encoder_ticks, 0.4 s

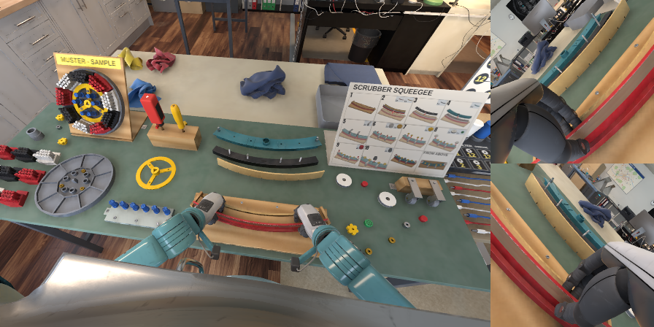R joints -7 30 -41 122 -14 -59 43, 323 -125 48, 13 3 -99, 97 22 13, 14, tips 15 32 125, 21 61 125, 4 61 126. L joints -10 27 -38 122 -14 -58 39, 323 128 47, 13 -2 -99, -97 22 -13, 14, tips 15 -32 124, 21 -62 126, 4 -61 125. Torso joints 446. Base. Camera 101 10 652, 57 8 -82, 14 -99 0
1963,2385,1578,3436,1887,1378,2535,14,15,32,125,21,61,125,4,61,126,1932,2357,1620,3437,1890,1389,2490,14,15,-32,124,21,-62,126,4,-61,125,446,0,0,2048

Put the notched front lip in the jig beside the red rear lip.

2068,2375,1605,3437,1998,1308,2478,22,15,28,125,21,64,125,4,65,126,2051,2330,1629,3431,1987,1303,2434,22,15,-29,124,21,-65,126,4,-65,125,445,0,0,2048
